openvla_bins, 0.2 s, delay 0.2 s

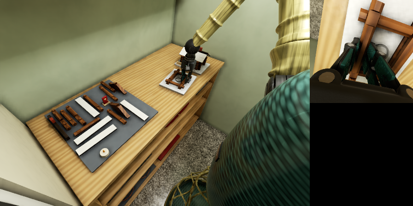R 212 -168 982, -2 69 73, -85 -40 35, 19. Base. Camera 639, 3 -69 -73

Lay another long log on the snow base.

127 128 128 128 128 128 76 128 128 128
